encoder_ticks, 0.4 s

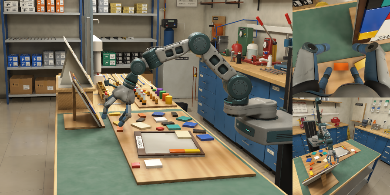R joints -15 27 37 82 0 36 135, 773 -76 73, 42 -8 -90, -77 -56 -30, 95, tips 0 -57 158, 57 0 158, 0 57 157, -56 0 157. Torso joints 577. Base. Camera 1061 1698 563, -24 -95 -22, -97 24 1
1881,2355,2465,2985,2043,2453,3580,95,0,-57,158,57,0,158,0,57,157,-56,0,157,577,0,0,2048

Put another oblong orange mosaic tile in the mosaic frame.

1878,2356,2468,2991,2044,2443,3579,95,0,-57,158,57,0,158,0,57,157,-57,0,157,577,0,0,2048
